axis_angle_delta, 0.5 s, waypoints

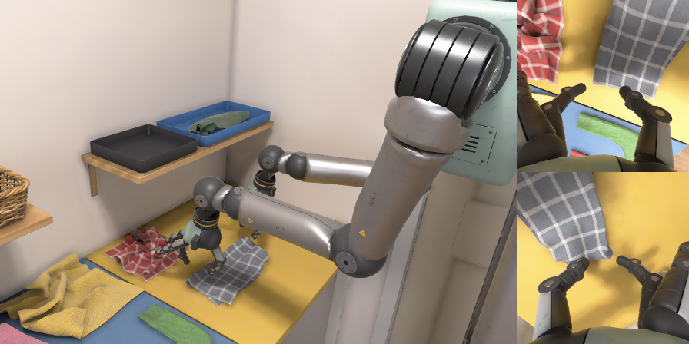R 557 -95 873, 20 7 -98, 95 -24 17, 40, tips 0 -30 145, 23 103 129, 0 28 146, -23 102 129. L 555 136 873, 20 -10 -97, -95 -25 -17, 50, tips 0 35 145, 23 -103 129, 0 -33 147, -23 -103 129. Base. Camera -24 854 1549, 47 -79 -41, -84 -54 8

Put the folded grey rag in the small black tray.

right position: -1.7 -5.2 3.0; rotation: 0.11 0.17 -0.98 33.7; thumb: 0.0 -0.1 -0.1; index: 0.0 0.0 0.0; middle: 0.0 0.0 0.0; ring: 0.0 0.0 0.0
left position: -1.5 -0.9 2.9; rotation: -0.06 0.20 0.98 34.9; thumb: 0.0 0.0 0.0; index: 0.0 -0.1 0.0; middle: 0.0 0.0 0.0; ring: 0.0 0.0 0.0
base: 0.0 0.0 0.0
